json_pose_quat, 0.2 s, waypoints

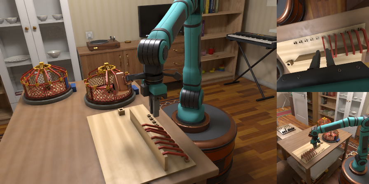R 707 29 108, 0 0 -100, 65 76 0, 18. Base. Camera 1317 313 489, -80 -45 -40, -47 88 -6
{"arm": {"position": [0.707, 0.029, 0.108], "rotation": [0.002, -0.347, -0.938, 0.002], "gripper": 0.018}, "base": [0.000, 0.000, 0.000]}

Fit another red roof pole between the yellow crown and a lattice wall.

{"arm": {"position": [0.709, 0.034, 0.086], "rotation": [-0.001, -0.355, -0.935, 0.000]}}
